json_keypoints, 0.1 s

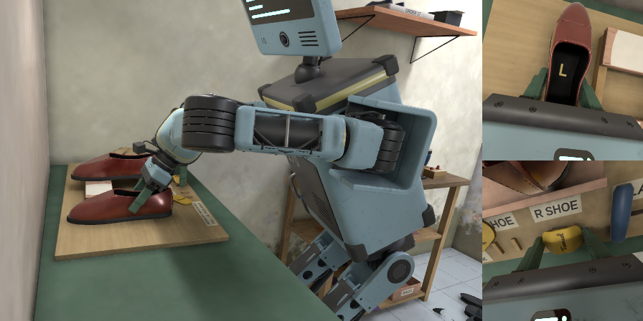R 421 -276 32, 0 0 -100, 20 -98 0, 67. L 553 -14 52, 56 11 -82, 20 -98 0, 52. Base. Camera 485 849 423, -23 -94 -26, -97 21 11
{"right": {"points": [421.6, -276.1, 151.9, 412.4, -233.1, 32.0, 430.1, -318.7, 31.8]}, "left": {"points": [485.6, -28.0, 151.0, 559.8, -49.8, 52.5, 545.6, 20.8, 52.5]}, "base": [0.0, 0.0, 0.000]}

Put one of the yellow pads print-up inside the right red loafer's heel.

{"right": {"points": [421.4, -276.2, 151.8, 412.2, -233.2, 31.9, 429.9, -318.7, 31.6]}, "left": {"points": [486.2, -29.4, 158.0, 560.0, -48.4, 59.5, 546.8, 16.5, 59.5]}, "base": [0.0, 0.1, 0.000]}
